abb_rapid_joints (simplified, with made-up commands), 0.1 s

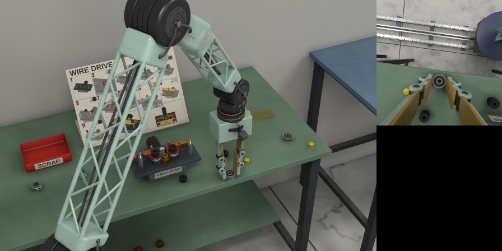R joints 61 31 115 0 34 119, 361 -584 30, 0 0 -100, 0 100 0, 38. Torso joints 9. Base. Camera -893 1 1298, 75 -26 -61, -36 -93 -4
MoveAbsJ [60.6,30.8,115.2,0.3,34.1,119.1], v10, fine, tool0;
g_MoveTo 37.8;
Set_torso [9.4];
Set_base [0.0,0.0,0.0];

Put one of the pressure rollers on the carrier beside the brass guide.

MoveAbsJ [60.6,29.5,114.6,0.3,35.9,119.1], v60, fine, tool0;
g_MoveTo 0.0;
Set_base [0.0,0.1,0.0];
